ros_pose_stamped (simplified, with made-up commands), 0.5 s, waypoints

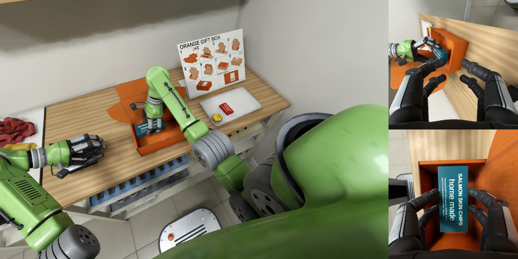R 551 -28 986, 1 34 -94, 100 -4 0, 51, tips 18 -33 147, 18 34 146, -18 34 146, -18 -33 146. L 492 176 1041, 17 -79 -59, -12 57 -81, 28, tips 18 22 147, 18 -22 146, -18 -22 147, -18 22 147. Base. Head -26 56. Camera 97 -30 1563, 50 -25 -83, -44 -90 0
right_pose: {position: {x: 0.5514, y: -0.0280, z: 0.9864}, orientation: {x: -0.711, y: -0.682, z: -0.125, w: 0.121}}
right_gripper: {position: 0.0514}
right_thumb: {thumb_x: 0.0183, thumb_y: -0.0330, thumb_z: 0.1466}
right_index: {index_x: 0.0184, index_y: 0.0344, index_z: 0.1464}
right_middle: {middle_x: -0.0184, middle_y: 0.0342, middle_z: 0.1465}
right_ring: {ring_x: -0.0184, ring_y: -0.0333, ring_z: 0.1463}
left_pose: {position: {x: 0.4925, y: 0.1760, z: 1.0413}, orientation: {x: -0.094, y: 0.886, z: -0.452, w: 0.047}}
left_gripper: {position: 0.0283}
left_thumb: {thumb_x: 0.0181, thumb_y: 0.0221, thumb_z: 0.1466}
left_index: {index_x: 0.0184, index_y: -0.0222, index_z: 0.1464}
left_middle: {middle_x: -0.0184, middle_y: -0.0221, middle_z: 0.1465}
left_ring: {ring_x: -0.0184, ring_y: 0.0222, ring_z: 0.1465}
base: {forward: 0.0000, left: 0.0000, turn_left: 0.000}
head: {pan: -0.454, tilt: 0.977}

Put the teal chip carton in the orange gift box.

right_pose: {position: {x: 0.5521, y: -0.0285, z: 0.9182}, orientation: {x: -0.711, y: -0.682, z: -0.125, w: 0.120}}
right_gripper: {position: 0.0370}
right_thumb: {thumb_x: 0.0183, thumb_y: -0.0174, thumb_z: 0.1429}
right_index: {index_x: 0.0184, index_y: 0.0133, index_z: 0.1416}
right_middle: {middle_x: -0.0184, middle_y: 0.0146, middle_z: 0.1417}
right_ring: {ring_x: -0.0184, ring_y: -0.0140, ring_z: 0.1422}
left_pose: {position: {x: 0.4929, y: 0.1763, z: 1.0415}, orientation: {x: -0.094, y: 0.886, z: -0.452, w: 0.047}}
left_gripper: {position: 0.0284}
left_thumb: {thumb_x: 0.0181, thumb_y: 0.0222, thumb_z: 0.1467}
left_index: {index_x: 0.0184, index_y: -0.0225, index_z: 0.1471}
left_middle: {middle_x: -0.0184, middle_y: -0.0224, middle_z: 0.1470}
left_ring: {ring_x: -0.0184, ring_y: 0.0226, ring_z: 0.1471}
base: {forward: 0.0005, left: 0.0002, turn_left: 0.000}
head: {pan: -0.449, tilt: 0.977}
